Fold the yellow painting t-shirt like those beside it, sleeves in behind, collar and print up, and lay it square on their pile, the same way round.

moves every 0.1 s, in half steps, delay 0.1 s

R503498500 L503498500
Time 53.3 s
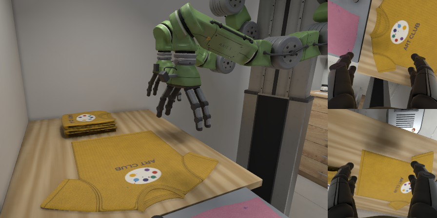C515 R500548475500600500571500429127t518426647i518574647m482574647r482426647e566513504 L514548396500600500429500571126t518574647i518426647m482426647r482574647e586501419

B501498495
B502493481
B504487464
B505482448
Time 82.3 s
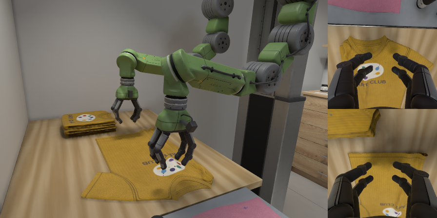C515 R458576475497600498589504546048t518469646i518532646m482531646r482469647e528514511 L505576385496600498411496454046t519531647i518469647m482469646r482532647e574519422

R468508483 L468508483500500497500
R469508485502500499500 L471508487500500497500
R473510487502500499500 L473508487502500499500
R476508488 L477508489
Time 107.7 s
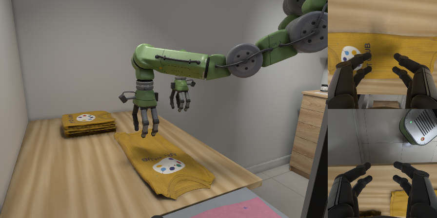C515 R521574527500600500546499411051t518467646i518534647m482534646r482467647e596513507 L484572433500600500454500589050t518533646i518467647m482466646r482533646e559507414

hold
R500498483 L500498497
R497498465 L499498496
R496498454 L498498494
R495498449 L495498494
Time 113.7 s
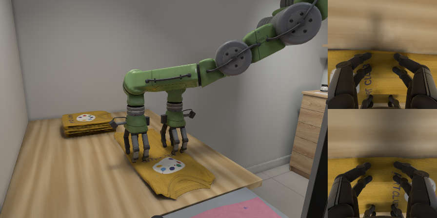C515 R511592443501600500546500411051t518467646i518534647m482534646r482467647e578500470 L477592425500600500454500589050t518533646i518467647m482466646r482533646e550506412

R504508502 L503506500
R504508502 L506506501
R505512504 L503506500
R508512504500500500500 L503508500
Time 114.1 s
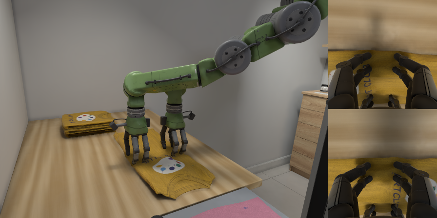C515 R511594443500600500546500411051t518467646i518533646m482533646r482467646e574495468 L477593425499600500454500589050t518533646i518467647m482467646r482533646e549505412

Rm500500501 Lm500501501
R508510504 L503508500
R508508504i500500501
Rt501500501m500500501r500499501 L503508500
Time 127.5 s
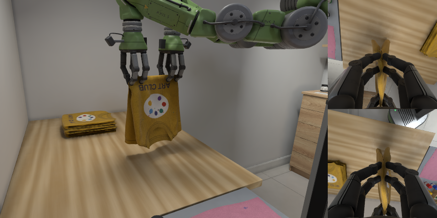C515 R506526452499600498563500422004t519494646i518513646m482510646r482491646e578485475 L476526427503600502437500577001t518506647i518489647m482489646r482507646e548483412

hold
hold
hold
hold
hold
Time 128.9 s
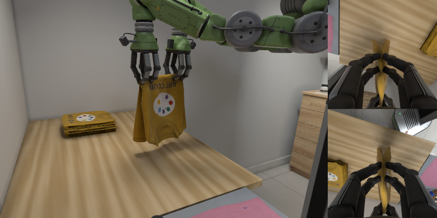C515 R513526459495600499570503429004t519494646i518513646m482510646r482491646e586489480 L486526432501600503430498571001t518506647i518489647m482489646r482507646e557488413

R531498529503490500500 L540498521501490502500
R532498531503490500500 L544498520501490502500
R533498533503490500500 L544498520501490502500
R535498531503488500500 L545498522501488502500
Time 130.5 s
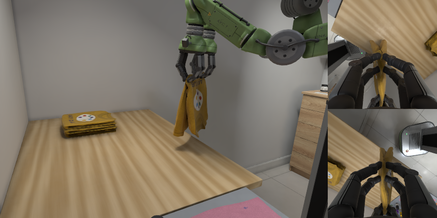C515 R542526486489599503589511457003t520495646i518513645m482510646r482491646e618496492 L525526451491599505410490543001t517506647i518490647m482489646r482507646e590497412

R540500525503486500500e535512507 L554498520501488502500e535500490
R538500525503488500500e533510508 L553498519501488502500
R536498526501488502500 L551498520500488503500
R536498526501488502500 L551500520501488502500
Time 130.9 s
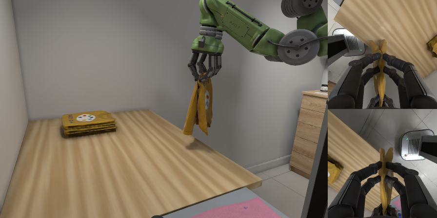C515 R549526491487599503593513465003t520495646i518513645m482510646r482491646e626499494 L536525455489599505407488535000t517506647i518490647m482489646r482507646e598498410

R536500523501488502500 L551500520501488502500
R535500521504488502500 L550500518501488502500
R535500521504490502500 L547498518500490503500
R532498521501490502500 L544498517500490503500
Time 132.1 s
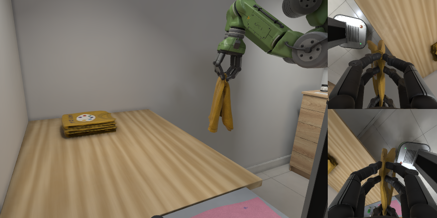C515 R567526504483598503597518486003t520495646i518513645m482510646r482491646e645501494 L562525466484599502402483514000t517506647i518490647m482489646r482507646e607499406

R511500505500496500500 L515500504e503496498
hold
hold
R500498500
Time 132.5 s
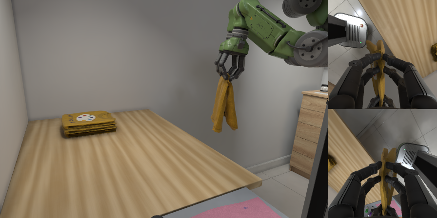C515 R569526505482598502598518487003t520495646i518513645m482510646r482491646e646502494 L564525467483599502402483513000t517506647i518490647m482489646r482507646e607499405

hold
hold
hold
B501499501
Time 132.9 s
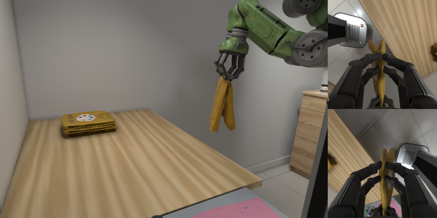C515 R568526505483598502598518487003t520495646i518513645m482510646r482491646e646502494 L563525467483599502402483514000t517506647i518490647m482489646r482507646e607499405

B505496504
B511491509
B518485514
B524481518
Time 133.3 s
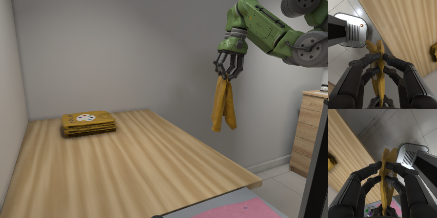C515 R566525506482598502598518489003t520495646i518513645m482510646r482491646e644502496 L562525467483598503402483512000t517506647i518490647m482489646r482507646e606499407

Lt502468478 B529477522
B534473526
B539468530
B543465533
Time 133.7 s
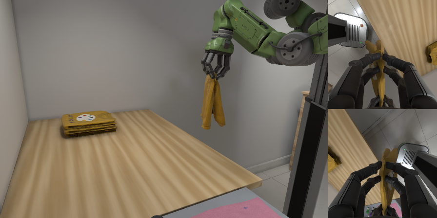C515 R549525516482598501598518497003t521495646i518513645m482510646r482491646e627502513 L548525478483599501402483504000t517506647i518490647m482489646r482507646e597499421

B547463536
B550461539
B553459541
B556457543
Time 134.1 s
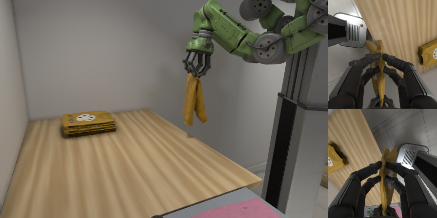C515 R526525527482598499598518508003t521495646i518513645m482510646r482491646e604502533 L530525489483598499402483493000t517506647i518490647m482489646r482507646e585499438

B558456544
B558455544
B557456544
B557456543
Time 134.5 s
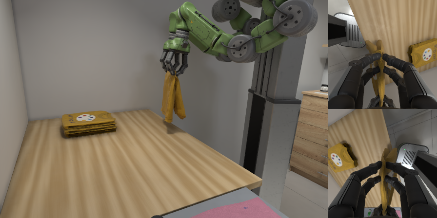C515 R497526536483598496596517521003t521495646i518513645m482510646r482491646e574502552 L505525499483599496404483480000t516506647i518490647m482489646r482507646e567499455

B556457543
B554458541
B551460540
B549462537
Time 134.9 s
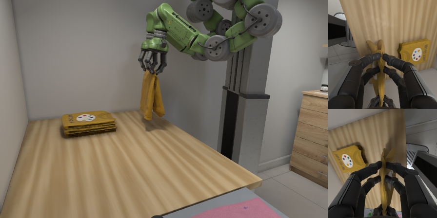C515 R469526541484598494593517532002t521495646i518513645m482510646r482491646e543502566 L482525505484599494407483468000t516506647i518490647m482489646r482507646e549499470

B545465534
B540468531
B535471528
B531475524
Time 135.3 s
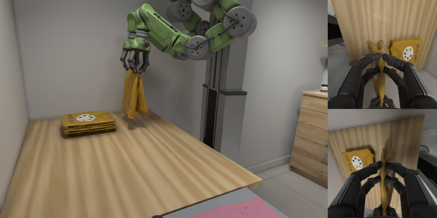C515 R448526543484598492589517541002t521495646i518513645m482510646r482491645e519502575 L464526508485599493410483459000t516506647i518490647m482489646r482507646e534499479

B525480519
B519485515
B513489511
B508494506
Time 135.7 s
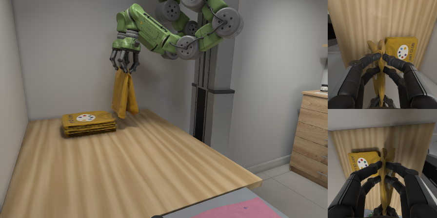C515 R437526543485598492587517545002t521495646i518513645m482510646r482491645e507502578 L455526509485599492412483455000t516506647i518490647m482489646r482507646e526499483

Rt497530480
hold
hold
hold
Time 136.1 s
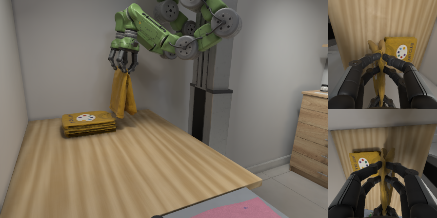C515 R437525542484598492587518546002t521495646i518513645m482510646r482491645e506502578 L455525508485599492412483455000t516506647i518490647m482489646r482507646e526499483

hold
hold
hold
hold
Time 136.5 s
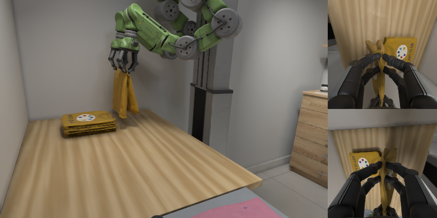C515 R436526543485598492587517546002t520495646i518513645m482510646r482491645e506502578 L454525509485599492412483455000t516506647i518490647m482489646r482507646e525499483

hold
hold
hold
hold
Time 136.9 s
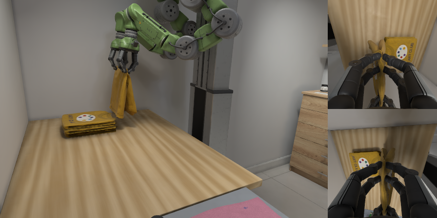C515 R437525542484598492587518546002t520495646i518513645m482510646r482491645e506502578 L454525508485599492412483455000t516506647i518490647m482489646r482507646e525499483

hold
hold
hold
hold
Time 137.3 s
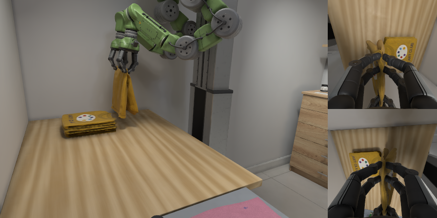C515 R436526542485598492587518546002t520495646i518513645m482510646r482491645e506502578 L454525508485599492412483455000t516506647i518490647m482489646r482507646e525499483

hold
hold
hold
hold
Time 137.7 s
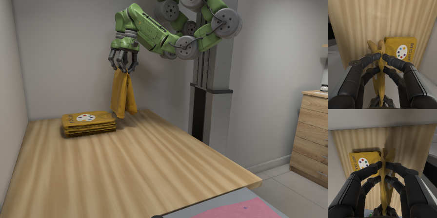C515 R437526542484598492587518546002t520495646i518513645m482510646r482491645e506502578 L454525508485599492412483455000t516506647i518490647m482489646r482507646e525499483

hold
hold
hold
hold
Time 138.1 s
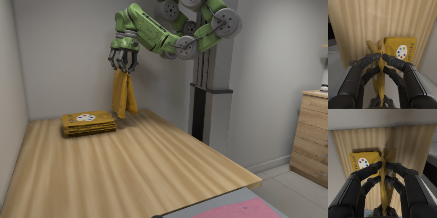C515 R436526542485598492587518546002t520495646i518513645m482510646r482491645e506502578 L454525508485599492412483455000t516506647i518490647m482489646r482507646e525499483

hold
hold
hold
hold
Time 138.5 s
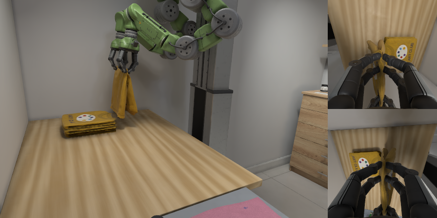C515 R436526542485598492587518546002t520495646i518513645m482510646r482491645e506502578 L454525508485599492412483455000t516506647i518490647m482489646r482507646e525499483

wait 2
R502506496 L500506497
R500512493 L500512493
R497514490 L497514490
R497516490 L497516490
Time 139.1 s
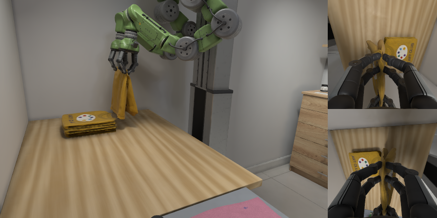C515 R436527542484598492587518546002t520495646i518513645m482510646r482491645e505503578 L454527507485599492412483455000t516506647i518490647m482489646r482507646e526501483

R495516489 L496518491
R493516487 L492516489
R492514489 L491514487
R489514488 L489514488
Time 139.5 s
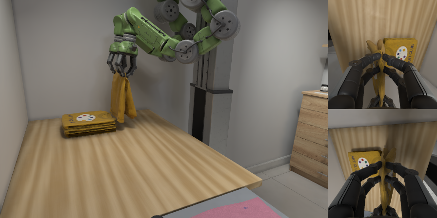C515 R435531539485598492587517546002t520495646i518513645m482510646r482491645e503506577 L452531505485599492412483455000t516506647i518490647m482489646r482507646e525504483

R485514486 L485514486
R482512486 L484512485
R479510485e483498490 L481512484
R479512485e483498490 L478512484e490504503
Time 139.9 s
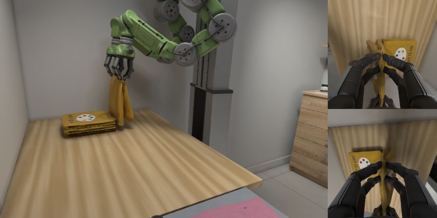C515 R432534537485598492587517546002t520495646i518513645m482510646r482491645e500508575 L449533503485599492412483455000t516506647i518490647m482489646r482507646e524506483

R479512485 L478512486e487500502
R478512486500500500500 L476512488
R476512488 L477514489500498500500
R476512488502500499500 L476514488502498499500
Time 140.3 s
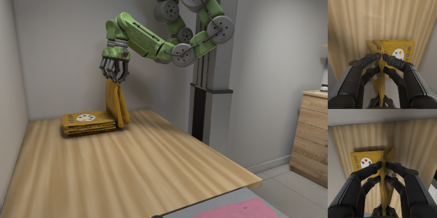C515 R427537533485599492587517546002t520495646i518513645m482510646r482491645e496508573 L444536499485599492412483455000t516506647i518490647m482489646r482507646e521506484

R476514488500498497500 L478514486
R476514488500498497500 L478512486500500497500
R479514488502500499500 L479514488500500497500
R481514487502500499500 L479514488502500499500
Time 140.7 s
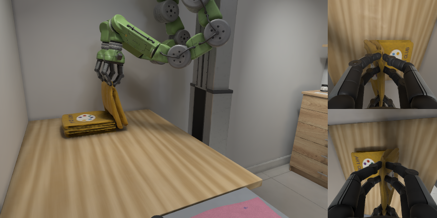C515 R421540531487599493588515546002t520495646i518513645m482510646r482491645e490509570 L439540497487599493412485454000t516506647i518490647m482489646r482507646e516508484

R479514488 L480516490502500499500
R480516490502498499500 L480516490502500499500
R481516491 L482516488
R483516490500500497500 L483516490502500499500
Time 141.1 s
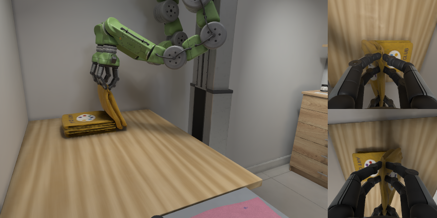C515 R416544528489599494588512546002t520495646i518513645m482510646r482491645e485510566 L433544494489599494412488454000t516506647i518490647m482489646r482507646e511509484

R483516490 L484516492
R484514492 L484516492500498497500
R487514492502498499500 L486514491r500458467
R487514492 L487514492502500499500
